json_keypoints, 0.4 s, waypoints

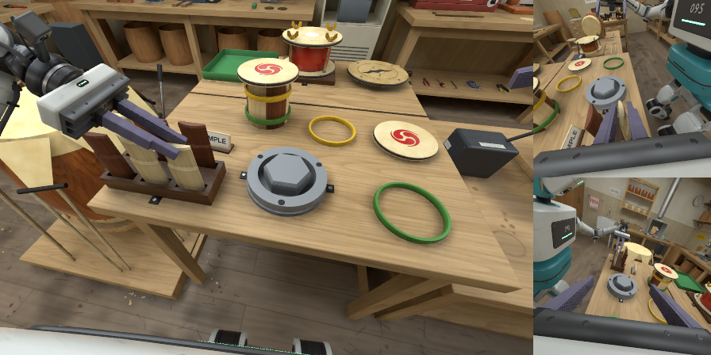R 381 -291 277, 17 92 -36, 98 -12 16, 128. L 419 203 156, -6 -82 -57, -100 8 0, 22. Base. Head 6 49. Camera 147 8 403, 65 6 -76, 10 -100 0
{"right": {"points": [360.4, -400.9, 320.3, 308.3, -282.3, 264.6, 453.3, -299.7, 288.9]}, "left": {"points": [426.2, 301.0, 225.2, 397.8, 204.6, 156.2, 439.8, 201.4, 156.4]}, "base": [0.0, 0.0, 0.000], "head": [0.098, 0.859]}

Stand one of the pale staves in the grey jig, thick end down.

{"right": {"points": [360.3, -401.2, 320.3, 308.3, -282.5, 264.7, 453.2, -299.9, 288.9]}, "left": {"points": [425.7, 300.5, 223.9, 408.5, 203.3, 154.9, 428.4, 201.8, 155.0]}, "base": [0.0, 0.1, 0.000]}
